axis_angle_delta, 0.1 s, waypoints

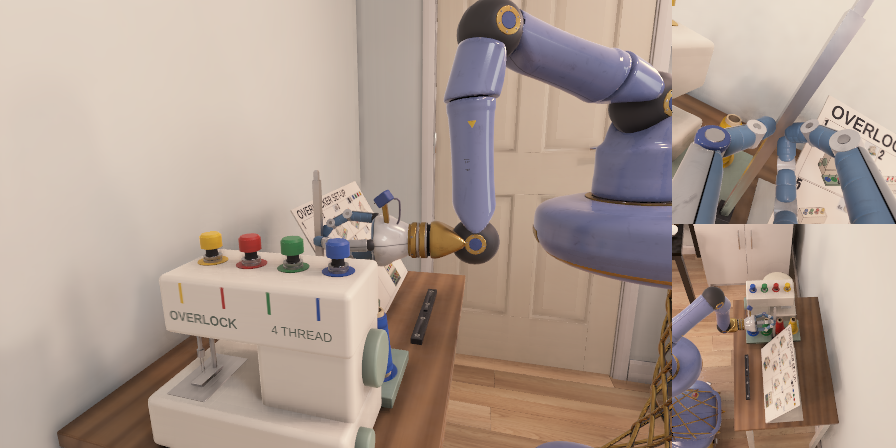R 587 247 225, 100 6 -2, 6 -100 -2, 6, tips 0 -17 147, 7 6 143, -5 6 145. Base. Camera 326 901 414, 33 -91 -23, -94 -33 -4

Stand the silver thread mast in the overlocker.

position: -0.1 0.0 -0.6; gripper: 0.0; thumb: 0.0 1.6 -0.8; index: -1.1 -0.8 -0.8; middle: 1.2 -1.3 -1.0
base: 0.0 0.0 0.0
